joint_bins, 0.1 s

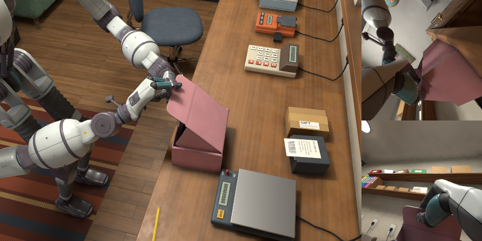R joints 16 22 -20 125 -30 6 62, 590 -11 1007, 72 65 -23, 29 2 96, 0, tips 21 42 153, 25 66 155, 9 55 92. L joints 23 37 -32 111 -5 20 -58, 636 72 902, 95 -19 26, 22 97 -11, 0, tips 20 -47 153, 25 -65 154, 9 -56 79. Torso joints 477. Base. Camera 835 -764 1743, -19 63 -75, 96 29 0

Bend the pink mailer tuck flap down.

128 128 128 128 128 128 128 0 128 132 127 129 124 126 128 128 126 128 128 128 128 128 128 128 0 128 128 128 128 128 128 128 128 128 128 128 128 128
